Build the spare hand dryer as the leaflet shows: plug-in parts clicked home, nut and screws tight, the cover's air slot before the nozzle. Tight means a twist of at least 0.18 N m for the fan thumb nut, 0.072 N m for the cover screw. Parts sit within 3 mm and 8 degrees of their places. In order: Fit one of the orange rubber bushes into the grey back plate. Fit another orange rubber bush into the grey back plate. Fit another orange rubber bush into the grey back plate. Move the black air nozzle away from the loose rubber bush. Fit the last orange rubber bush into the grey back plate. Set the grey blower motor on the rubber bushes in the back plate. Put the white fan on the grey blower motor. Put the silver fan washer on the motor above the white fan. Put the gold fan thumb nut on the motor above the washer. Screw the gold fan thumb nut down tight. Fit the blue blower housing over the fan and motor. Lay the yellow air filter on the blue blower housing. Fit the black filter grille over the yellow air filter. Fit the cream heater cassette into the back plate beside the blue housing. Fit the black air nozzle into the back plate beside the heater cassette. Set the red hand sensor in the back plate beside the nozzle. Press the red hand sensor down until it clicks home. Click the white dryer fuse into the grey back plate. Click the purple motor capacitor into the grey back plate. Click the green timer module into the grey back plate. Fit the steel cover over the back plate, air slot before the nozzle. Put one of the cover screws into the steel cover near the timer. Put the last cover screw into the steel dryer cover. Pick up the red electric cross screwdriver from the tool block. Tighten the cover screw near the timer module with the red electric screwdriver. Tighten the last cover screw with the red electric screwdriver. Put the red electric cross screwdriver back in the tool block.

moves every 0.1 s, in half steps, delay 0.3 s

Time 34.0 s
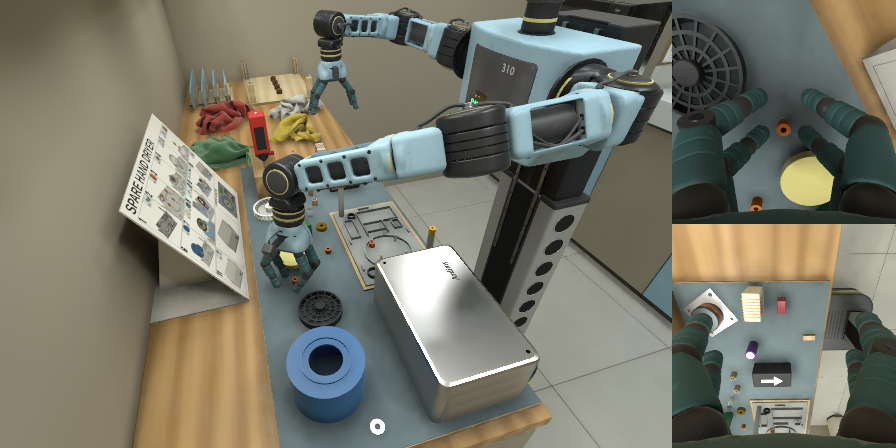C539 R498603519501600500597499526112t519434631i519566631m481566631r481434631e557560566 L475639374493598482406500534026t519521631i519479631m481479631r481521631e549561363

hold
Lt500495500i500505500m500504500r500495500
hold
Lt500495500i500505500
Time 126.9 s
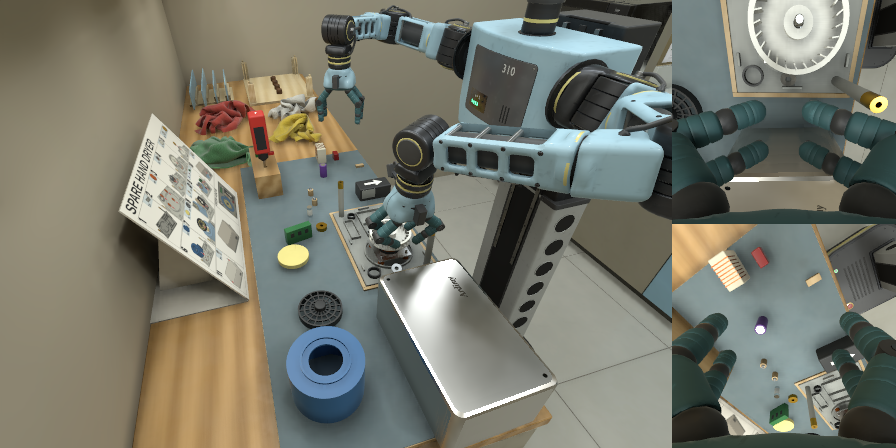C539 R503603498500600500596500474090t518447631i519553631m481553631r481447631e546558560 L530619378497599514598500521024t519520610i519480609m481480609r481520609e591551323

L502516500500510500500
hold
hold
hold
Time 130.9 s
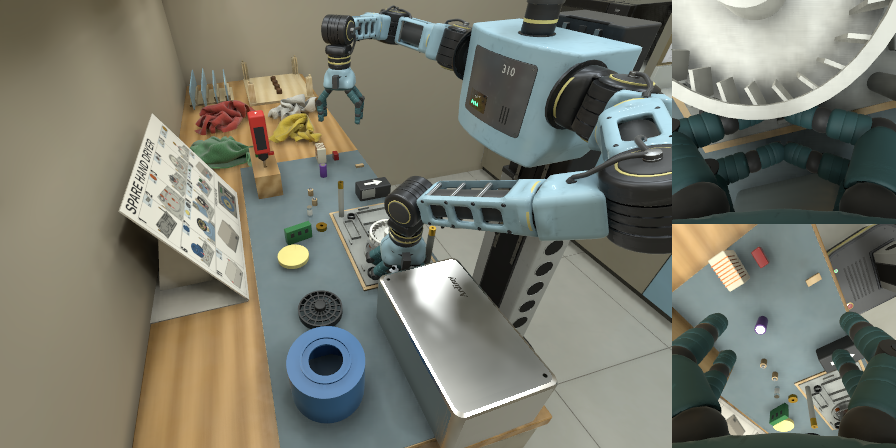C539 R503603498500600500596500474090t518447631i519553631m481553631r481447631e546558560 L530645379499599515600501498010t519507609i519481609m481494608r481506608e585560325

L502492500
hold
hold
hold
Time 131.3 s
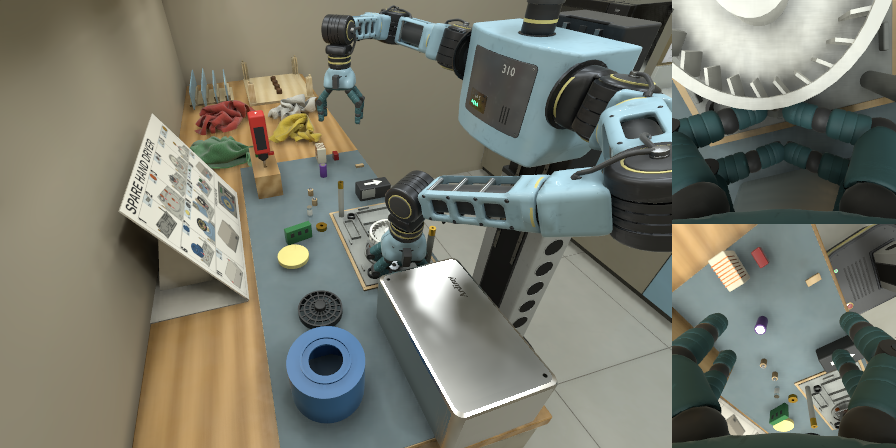C539 R503603498500600500596500474090t518447631i519553631m481553631r481447631e546558560 L530642379499599515600501498010t519507609i519481609m481494608r481506608e585559325

L501488496
L501474494e504484499
L499458494i500508495m500504497r500496497
L501446496
L500438498
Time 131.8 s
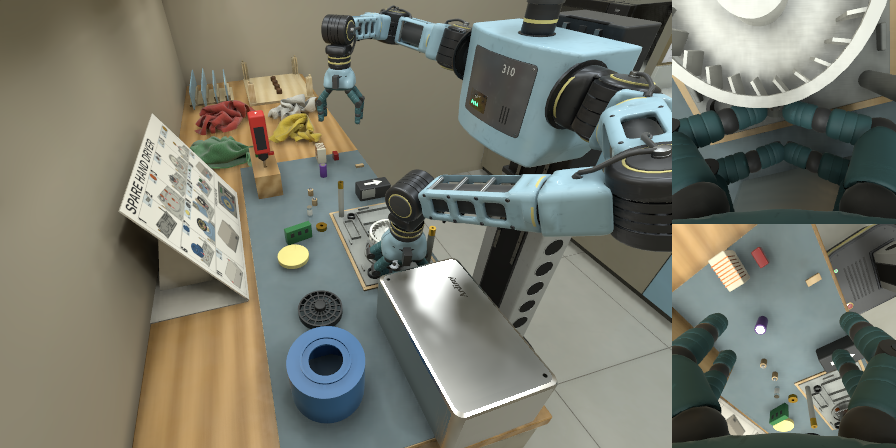C539 R503603498500600500596500474090t518447631i519553631m481553631r481447631e546558560 L530641378499599515600501498010t519507609i519481609m481494608r481506608e586559325

L500436500
L500440508496498499500
L501450518492494499500
L502466531488490498500t500497498i500507496m500503498r500497498
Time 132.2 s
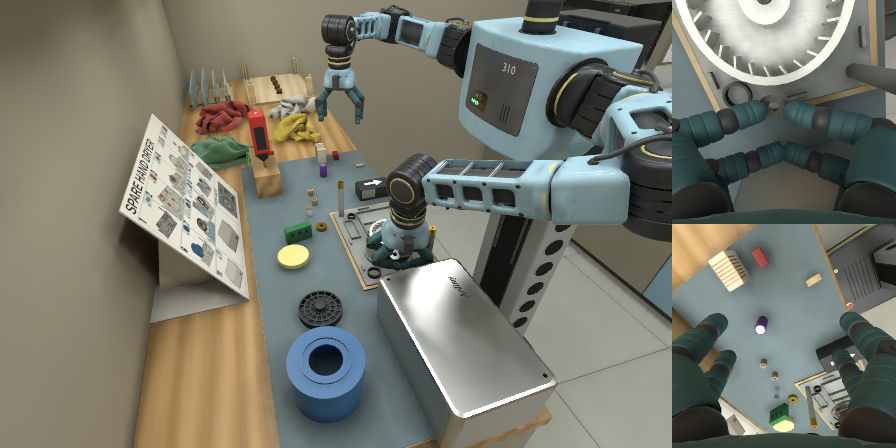C539 R503603498500600500596500474090t518447631i519553631m481553631r481447631e546557560 L530633378499599515600501498010t519507609i519481609m481494607r481506607e588556324

L501482539484486497500t500499499i500505497m500501499r500499499
L502492541482486497500m500501500r500499500
L502496543482484499500
L502498543482486499500i500504498e444478536
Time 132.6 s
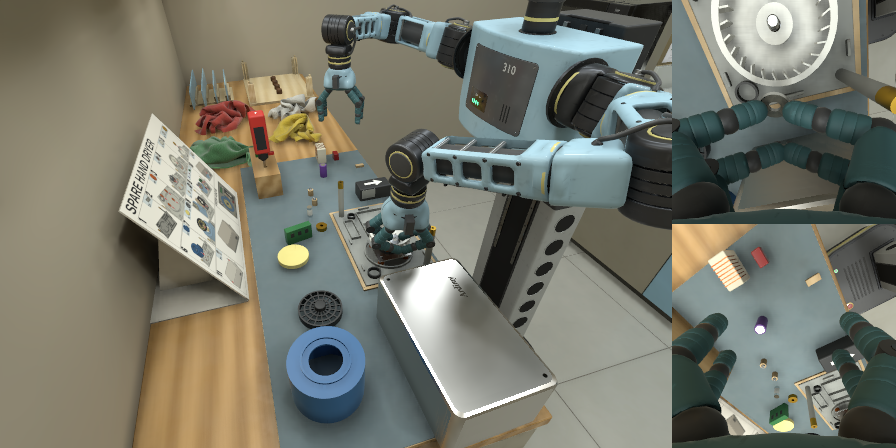C539 R503603498500600500596500474090t518447631i519553631m481553631r481447631e546557560 L530625381499600510600500503010t519507609i519481609m481494608r481506608e585552326

L502498543484486499500t500498499
L503498539484486499500
L504498535486486499500
L503498525
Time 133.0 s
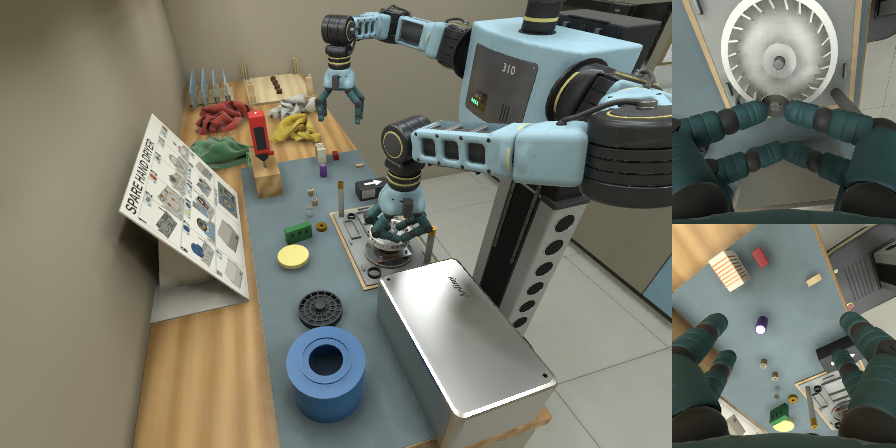C539 R503603498500600500596500474090t518447631i519553631m481553631r481447631e546558560 L530625388500600499599500511010t519507609i519481609m481493608r481507608e576549331

hold
hold
hold
L502500498500500500500
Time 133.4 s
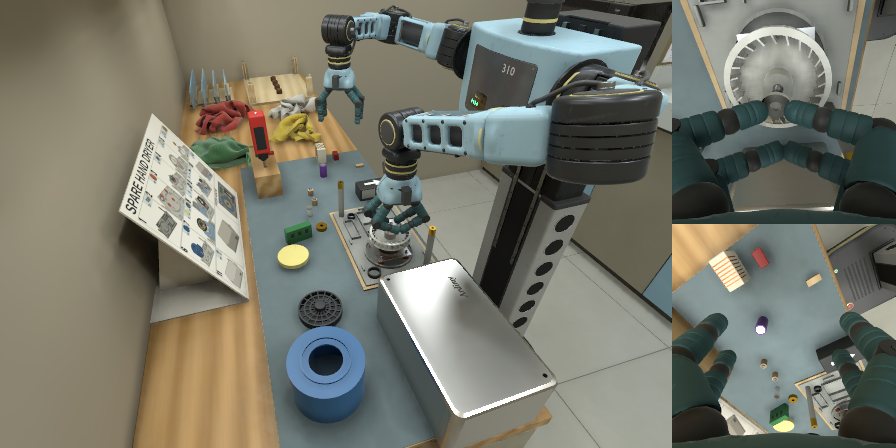C539 R503603498500600500596500474090t518447631i519553631m481553631r481447631e546558560 L530625393501600493599500517010t519507609i519482609m481493608r481507608e571547335

hold
L502498500496500499500
L502498500490500498500
L502496500487500495500
L500496500483500495500
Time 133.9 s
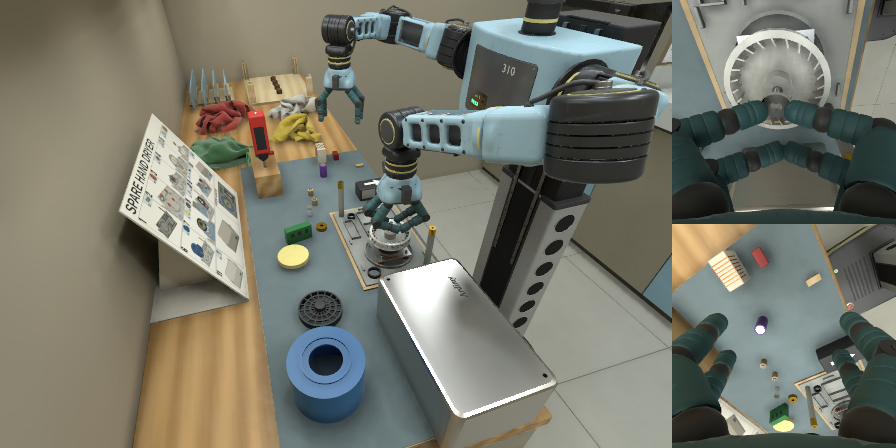C539 R503603498500600500596500474090t518447631i519553631m481553631r481447631e546558560 L530625393501600493598500517010t519507609i519482609m481493608r481507608e570547336

L500496500481500494500
L502498500483500495500
L502500500487500495500
hold
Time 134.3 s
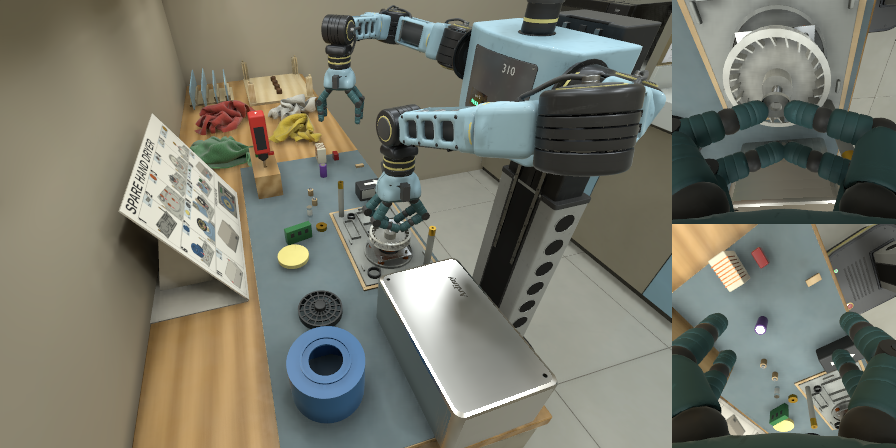C539 R503603498500600500596500474090t518447631i519553631m481553631r481447631e546558560 L530624393503599485598499517010t519508609i519482609m481493608r481507608e566546340

L502500498496500499500
hold
hold
hold
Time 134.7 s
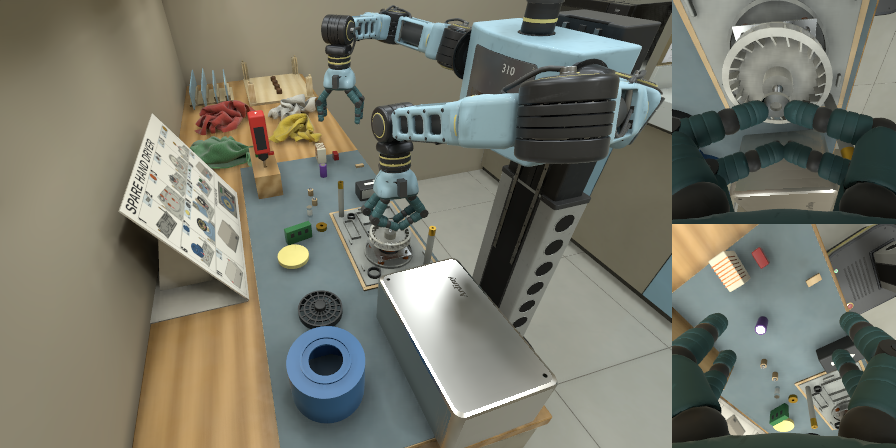C539 R503603498500600500596500474090t518447631i519553631m481553631r481447631e546558560 L530624393506597478598498517010t519508609i519482609m481493608r481507608e564545343

L504500501504500501500
L504504501506500501500
L504506501
L502510498
L502512498
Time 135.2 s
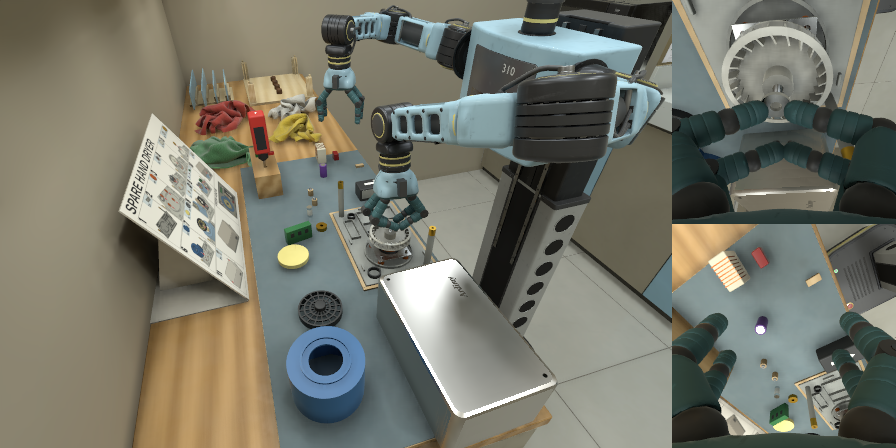C539 R503603498500600500596500474090t518447631i519553631m481553631r481447631e546558560 L530624393505597478598498518010t519508609i519482609m481493608r481507608e564545343

L502516498
L504518499
L504520499
hold
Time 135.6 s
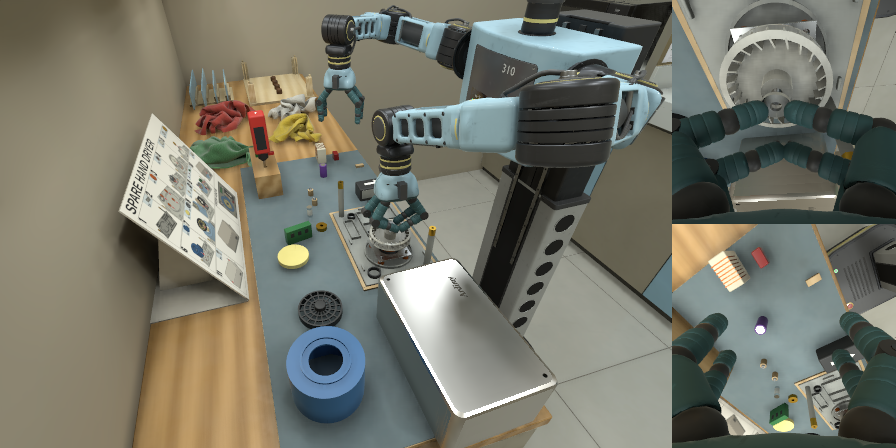C539 R503603498500600500596500474090t518447631i519553631m481553631r481447631e546558560 L530626393505598480598498518010t519508609i519482609m481493608r481507608e564546342

L502508498
hold
hold
Li500503499m500501499r500499499
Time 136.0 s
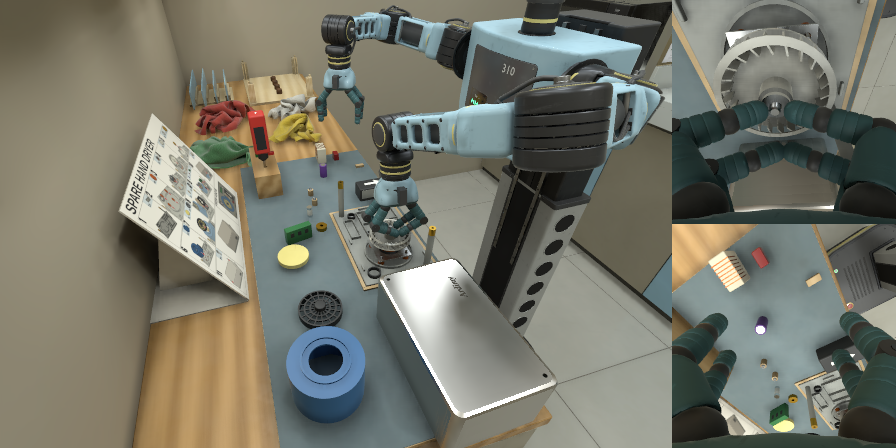C539 R503603498500600500596500474090t518447631i519553631m481553631r481447631e546558560 L530629393505598480598498518010t519507609i519482609m481493608r481507608e564548342

Lt500499500i500501500
Lt500501500i500499500m500499500r500501500
Lt500504500i500497500m500497500r500503500
Lt500506500i500495500m500494500r500506500
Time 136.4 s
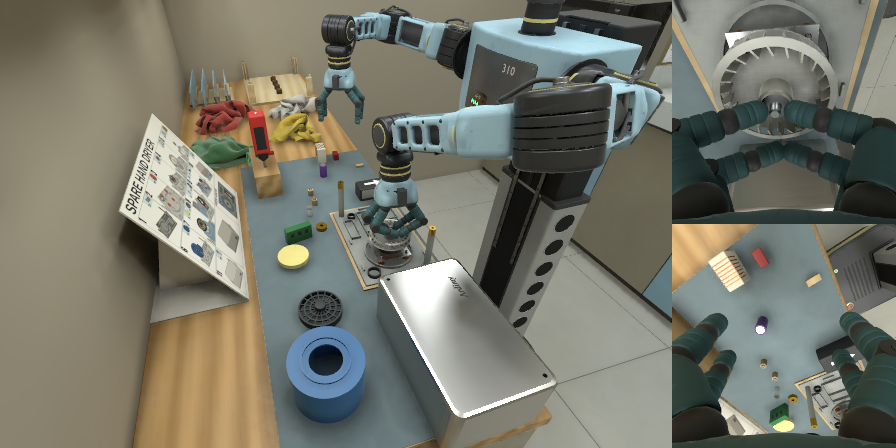C539 R503603498500600500596500474090t518447631i519553631m481553631r481447631e546558560 L530629393505598480598498518010t519508610i519481609m481493608r481507608e564548342

Lt500514500i500491504m500486500r500514500
Lt500511500i500494503
Li500498500
Li500503498
Li500504498
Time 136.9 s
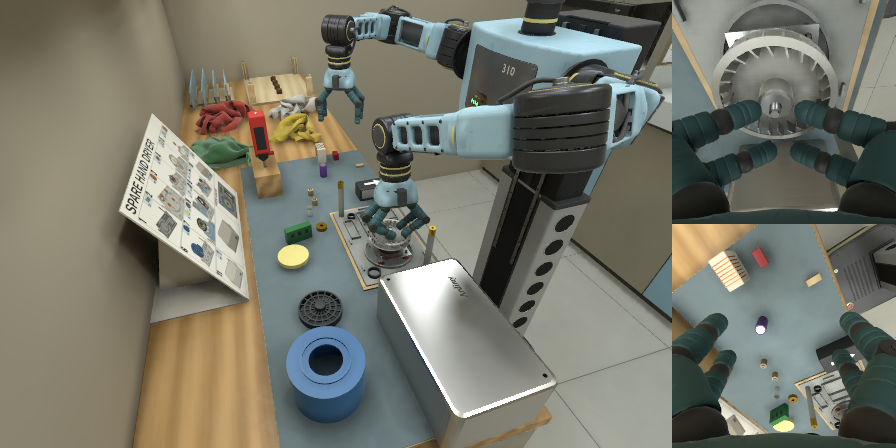C539 R503603498500600500596500474090t518447631i519553631m481553631r481447631e546558560 L530629393505598480598498518026t519518610i519475611m481484609r481516609e564548342

hold
hold
R501490482498486500500t500506500i500494500m500494500r500505500 L502476498
R499480463496470501500t500512500i500488500m500488500r500511500 L503452494502498500500
R495468438494450501500t500512500i500488500m500488500r500511500 L509424475504492501500e537464476
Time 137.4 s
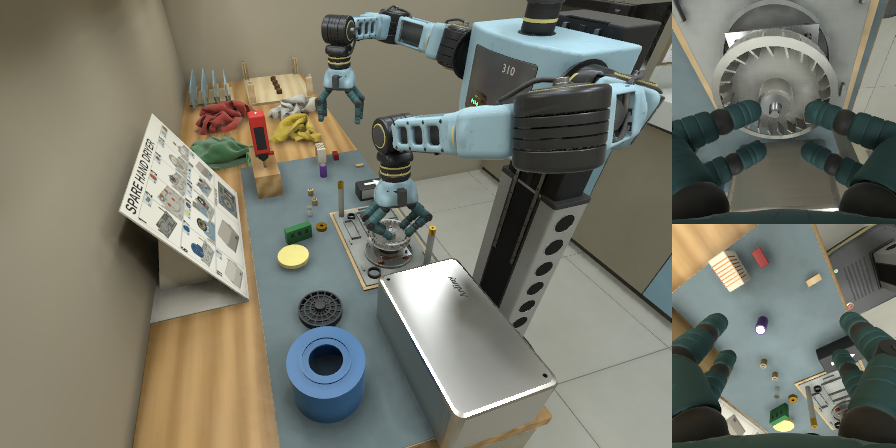C539 R503603498500600500596500474090t518447631i519553631m481553631r481447631e546558560 L530629393505598480598498518028t519522610i519477609m481478609r481522609e564548342

R492462421492436500500t500512500i500488500m500488500r500511500 L517410452504484501500
R491460409492426500500t500512500i500488500m500488500r500511500 L524408425506476503500
R491460405490422500500t500512500i500488500m500488500r500511500 L530418404507468503500
R492464403490422498500t500505500i500494500m500495500r500511500 L535436389507462503500
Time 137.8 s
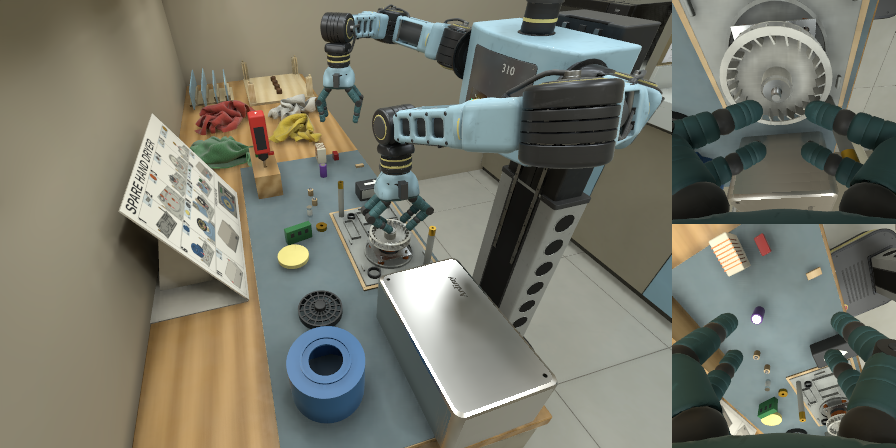C539 R502600492500600498600500491068t518458631i519543631m481542631r481456631e541556556 L531621391505598481598499520028t519522610i519478609m481478609r481522609e569543339

R492468403491422496500t500504500i500495500m500495500r500505500 L538450381508458501500
R490472402491422496500t500501500i500499500m500499500 L542462376508456501500
R489476404491420496500t500506499i500491498m500490498r500508498e444482416 L542470374507456503500
R489480404491420496500t500501500i500497500m500497500r500503500 L542478372507456505500
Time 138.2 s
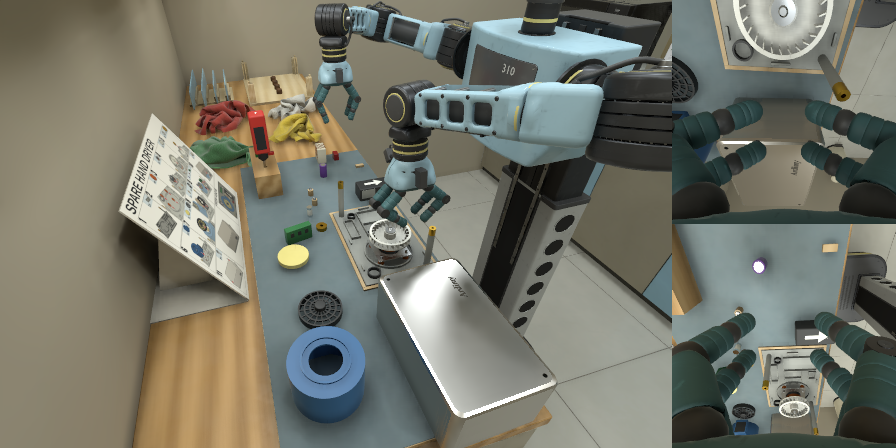C539 R500594477503600494594499533046t518470631i519532631m481532631r481469632e530553546 L535609376505599487593500536028t519522610i519478609m481478609r481522609e586542327

R489484404491422494500t500506499i500491498m500491498r500510498 L542484372507456505500
R489490404493422495500t500499500i500501500m500502500r500499500 L543490370507454505500
R489498404493422493500 L542494372505456505500
R489510404495422493500i500504501m500504501 L542498376505456507500
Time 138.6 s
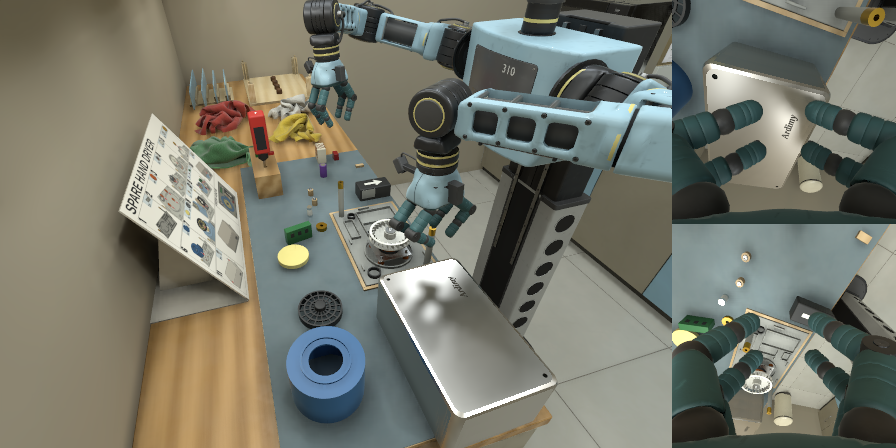C539 R498590463509599492574499567037t518474631i519526630m481526630r481473631e523551536 L540604359506600493584499555028t519522610i519478609m481478609r481522609e601548321

R489522404496422491500 L538502383503460507500
R489538406496422491500 L532504402503466507500
R489556408498422491500 L526504426501474504500
R489584417497430493500 L517502454500482502500
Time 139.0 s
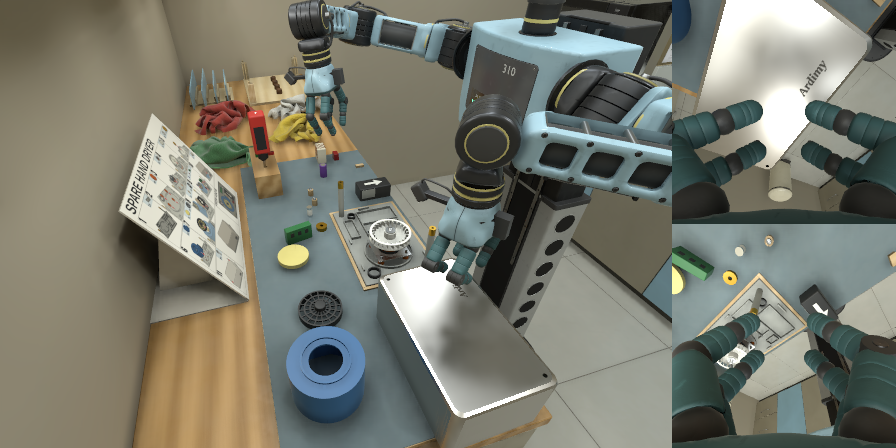C539 R496590447516598495538499592037t518473631i519527630m481527630r481473631e516550520 L546603338503600499568499573028t519522610i519478609m481478609r481522609e618556319

R491610427499438496500 L510500479
R493630448498456498500
R496642467498470500500
R499646486
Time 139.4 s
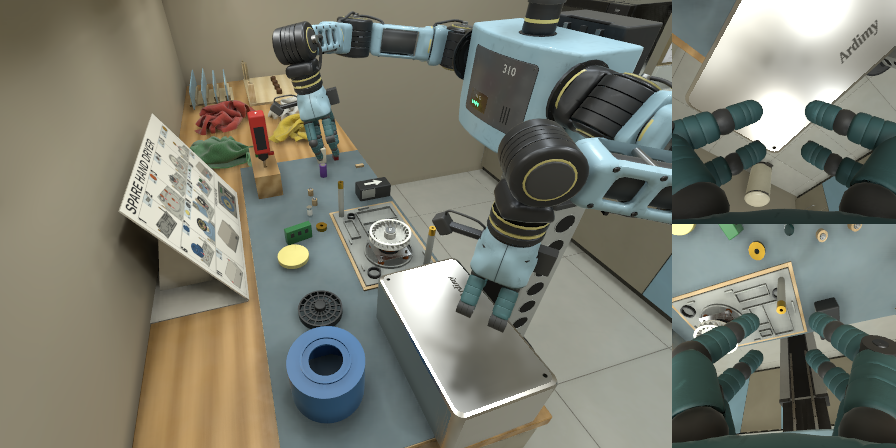C539 R495597432523597502495499600039t518473631i519528631m481528631r481473631e513554500 L550603324500600501555499584028t519522610i519478609m481478609r481522609e626561320

R501642496500494502500
R500620502500498502500
R499594504
R501558504
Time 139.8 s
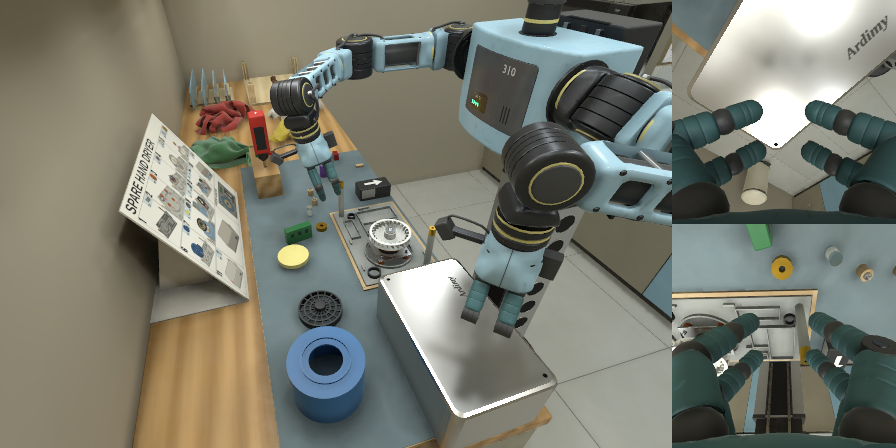C539 R494619424525597507474500597039t518473631i519528631m481528631r481473631e514564490 L550603323500600501553500585028t519522610i519478609m481478609r481522609e626561320

R501528504
hold
hold
L502498502
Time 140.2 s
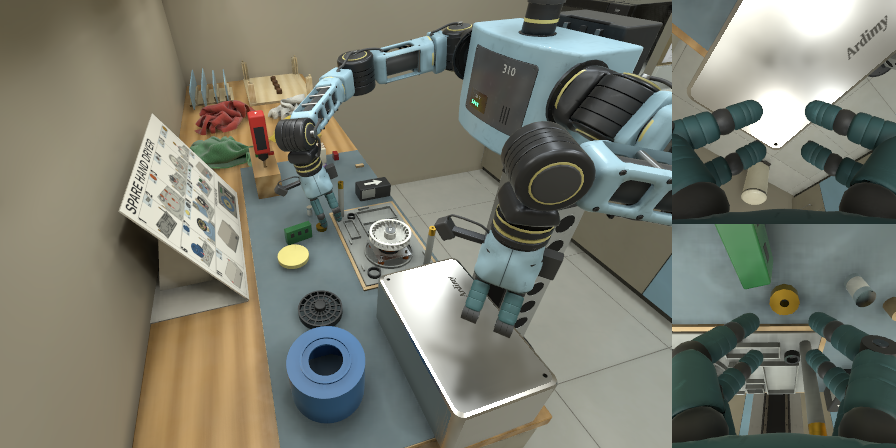C539 R493637424525597507473499596039t518473631i519528631m481528631r481473631e515572488 L550603323500600501553500585028t519522610i519478609m481478609r481522609e626561320

hold
hold
hold
R501498504 L501496506
hold
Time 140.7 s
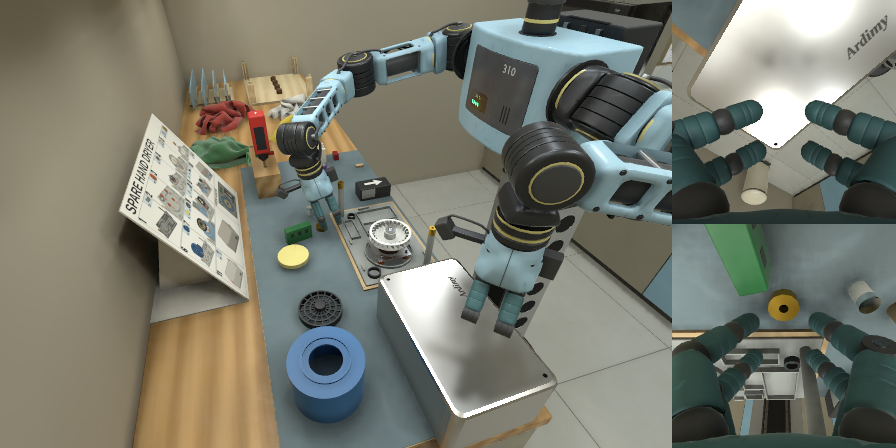C539 R493637424524597507473500596039t518473631i519528631m481528631r481473631e515572488 L550603323500600501553500585028t519522610i519478609m481478609r481522609e626561320

hold
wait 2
R500508502
R498516500498502502500
R498522500
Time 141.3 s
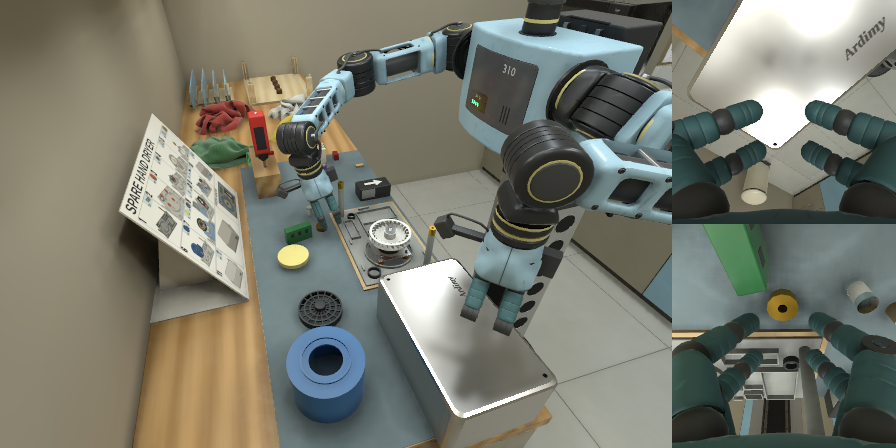C539 R493637424524597507473500596039t518473631i519528631m481528631r481473631e515572488 L550603324500600500553500585028t519522610i519478609m481478609r481522609e626561320

R500520502
R502514502
hold
hold
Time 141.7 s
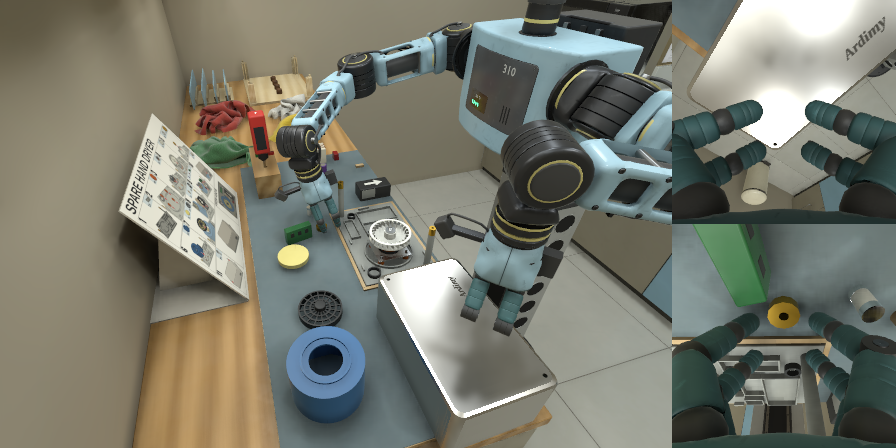C539 R493639424524597506474500597039t518473631i519528631m481528631r481473631e515573488 L550603324500600501553500585028t519522610i519478609m481478609r481522609e626561320

Rt500504500i500495500m500495500r500504500
hold
Rt500504500m500495500r500504500
Rt500504500i500495500m500495500r500504500
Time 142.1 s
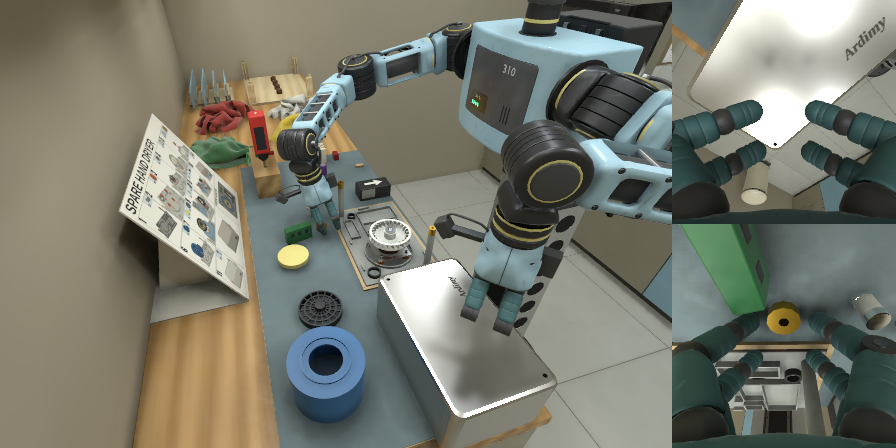C539 R493641424523597506474500597039t518473631i519528631m481528631r481473631e515574488 L550603324500600501553500585028t519522610i519478609m481478609r481522609e626561320

Rt500504500i500495500m500495500r500504500
Rt500504500r500504500
Rt500502500i500496499m500496499r500504499
Rt500510497i500483494m500484494r500516495
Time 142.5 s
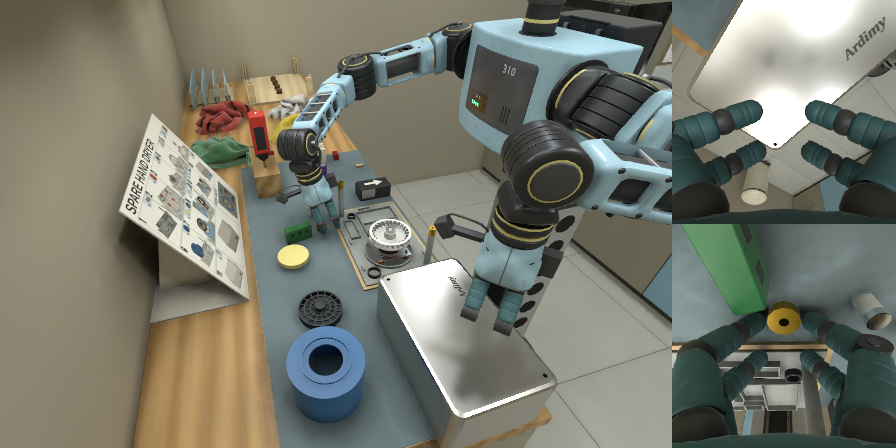C539 R493641424523597506474500597027t518478631i519522631m481522631r481478631e515574488 L550603324500600501553500585028t519522610i519478609m481478609r481522609e626561320

Rt500518493i500472487m500473487r500526488
Rt500518492i500472486r500524488
Rt500517494i500475489m500488495r500512495
Rt500512496i500480492m500494498r500506498
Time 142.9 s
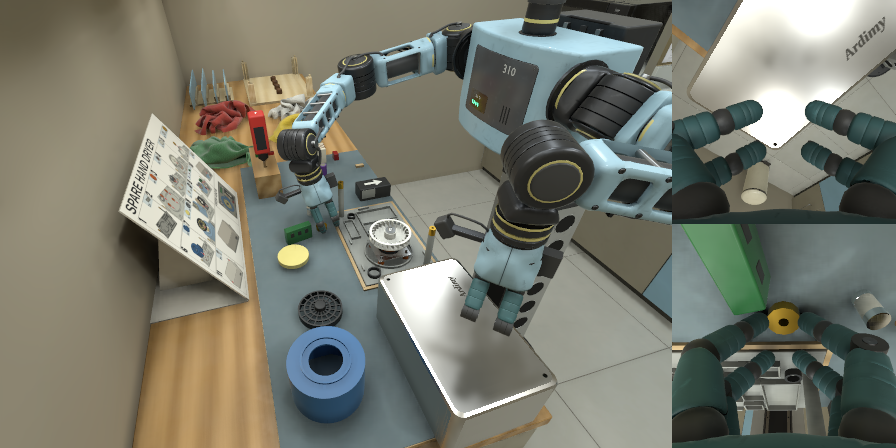C539 R493641424523597506474500597021t518481630i519518631m481511628r481488628e515573488 L550603324500600501553500585028t519522610i519478609m481478609r481522609e626561320

Rt500509498i500485495m500498500r500502500
Rt500504500i500491498m500504502r500496502
Ri500491498m500504502r500496502
Rt500504499i500492498m500505502r500495502
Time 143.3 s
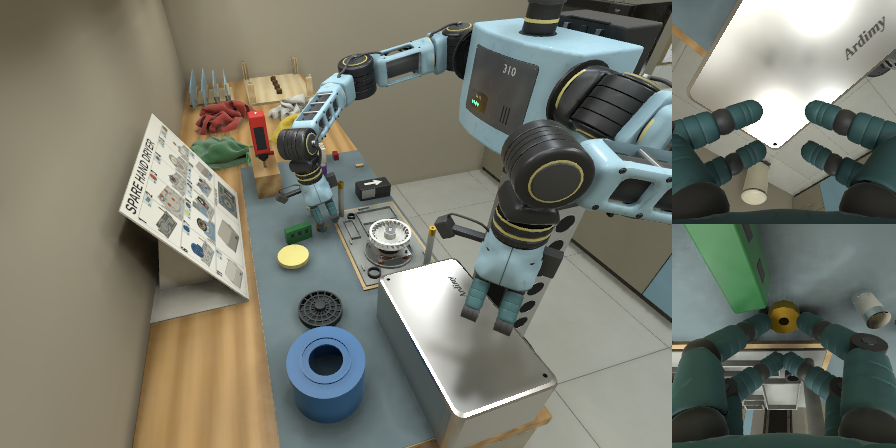C539 R493641424523597506474500597019t518482630i519518630m481505626r481493627e515573488 L550603324500600501553500585028t519522610i519478609m481478609r481522609e626561320

R501498504t500503499i500494498m500505502r500495502
R501478504i500495499m500505502r500495502
R502450502t500502499i500496499m500504501r500496501
R504412501t500502500i500497499m500504501r500496501
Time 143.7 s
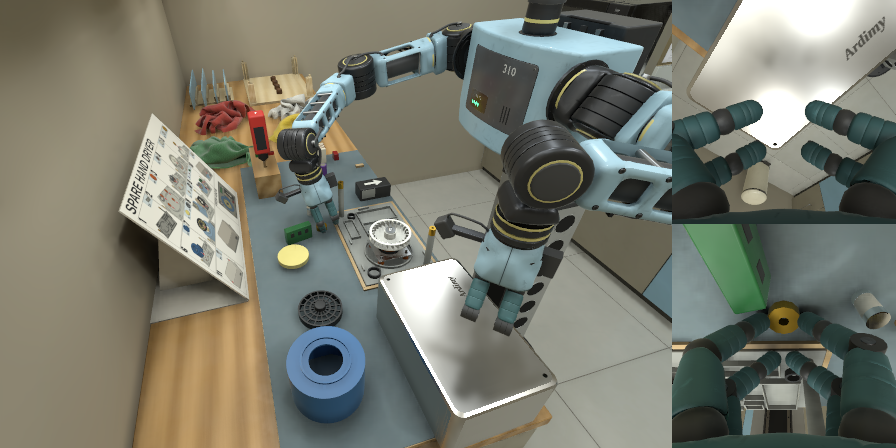C539 R493641424523597506474500597021t518481631i519519631m481510629r481489629e515573488 L550603324500600501553500585028t519522610i519478609m481478609r481522609e626561320

R508384500t500499501i500502500m500505501r500496501
R518366493500502500500
R529362485m500503501
R552374471500506498500e503436486
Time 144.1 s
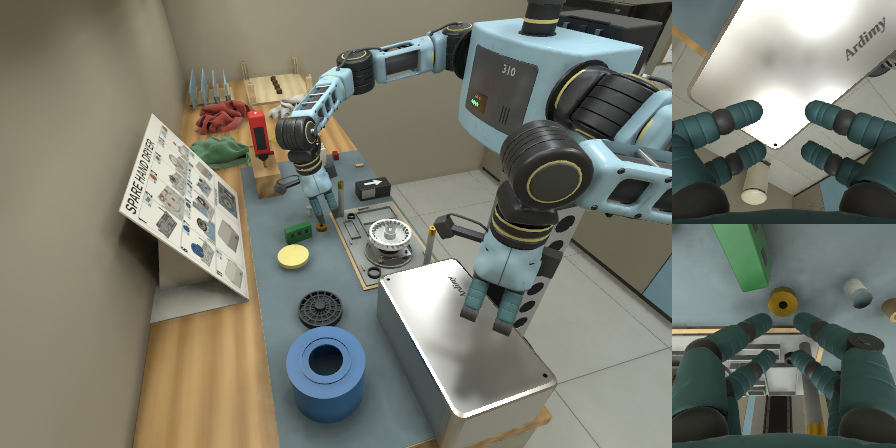C539 R493632424523597506474500597017t518483630i519516630m481514630r481484630e514571489 L550603324500600501553500585028t519522610i519478609m481478609r481522609e626561320

R574392455500510498500e507444475
R597424441500512498500e509466463
R611456431500514498500e512486457
R619492429500514498500e513500450
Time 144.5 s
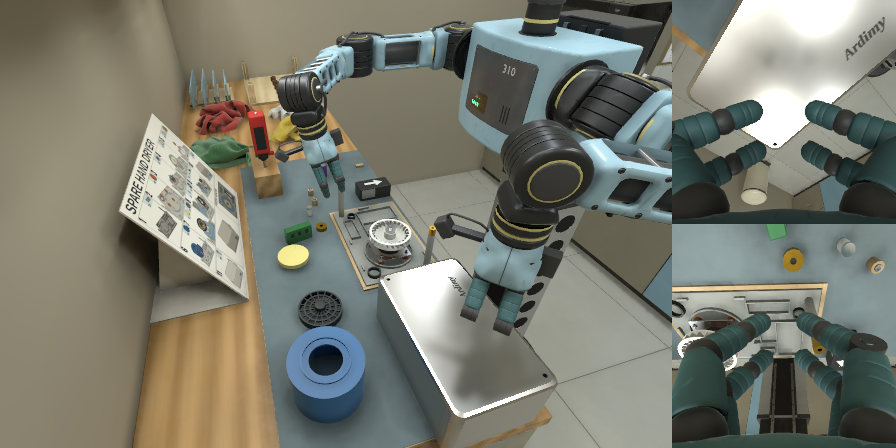C539 R499609420523597505477501597020t518482631i519518631m481518631r481482631e514558489 L550603324500600501553500585028t519522610i519478609m481478609r481522609e626561320

R619520429500514498500
R612546431498514500500
R603562438498514500500
R576566455
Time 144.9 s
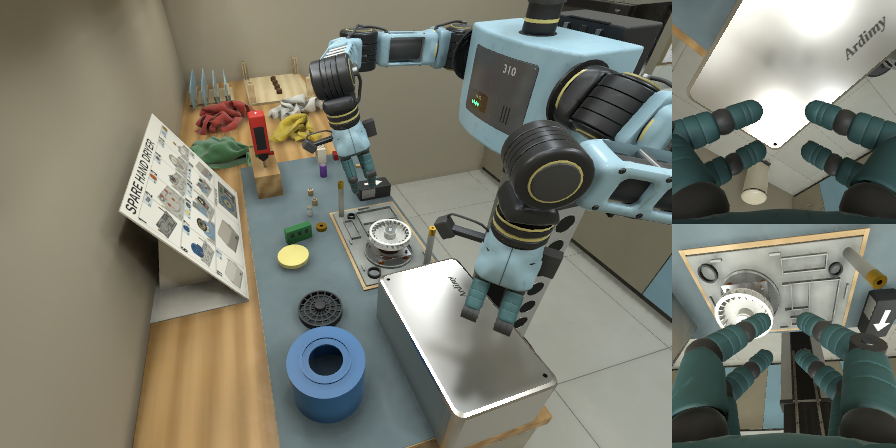C539 R517605408524597504484500599020t518482631i519518631m481518631r481482631e516557482 L550603324500600501553500585028t519522610i519478609m481478609r481522609e626561320

R548564474
R522544490
R510526500498502500500
R504508501
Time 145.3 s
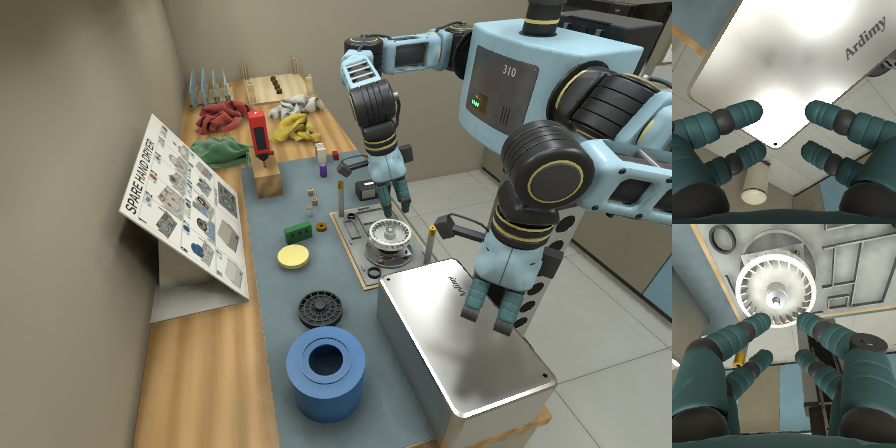C539 R530614399524597502490500600020t518482631i519518631m481518631r481482631e518560475 L550603324500600501553500585028t519522610i519478609m481478609r481522609e626561320

hold
hold
R490480510500498500500t500495500i500505500m500505500r500495500
R476462520t500490500i500510500m500510500r500490500
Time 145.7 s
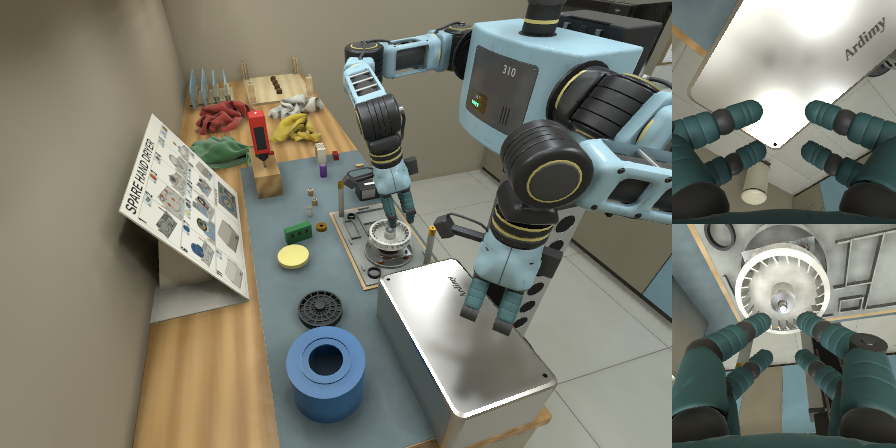C539 R532618398524597501491501600020t518482631i519518631m481518631r481482631e518563474 L550603324500600500553500585028t519522610i519478609m481478609r481522609e626561320

R451440536500494500500
R430432550500492500500
R413428561500488498500
R402432567500488498500
R397444570502486498500
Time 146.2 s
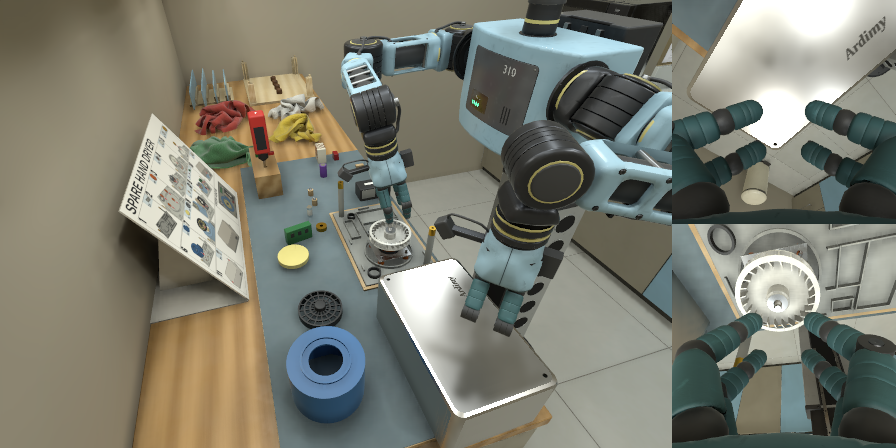C539 R528614400524597502490501599036t518474631i519525631m481525631r481474631e517561476 L550603324500600501553500585028t519522610i519478609m481478609r481522609e626561320

R393458574502486500500
R393490574502486500500
R397524570502486500500
R418568556
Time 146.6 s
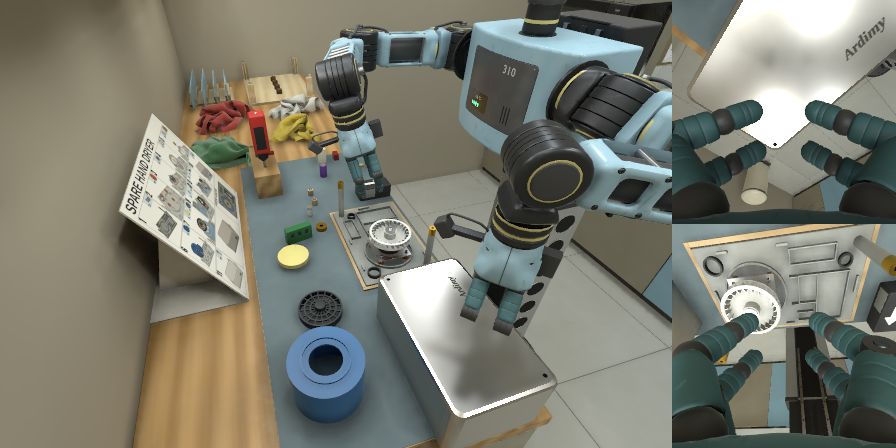C539 R511602412525597503483501598040t518472631i519528631m481528631r481472631e515555485 L550603324500600501553500585028t519522610i519478609m481478609r481522609e626561320

R444600540502492502500
R469620523
R487624514
R497606506
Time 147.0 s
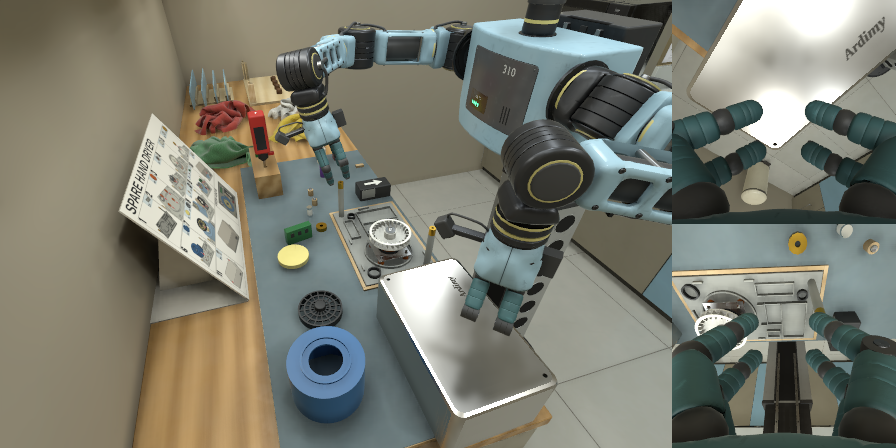C539 R497604421525597505476501597040t518472631i519528631m481528631r481472631e514557488 L550603324500600500553500585028t519522610i519478609m481478609r481522609e626561320

R501584504
R502550502
hold
hold
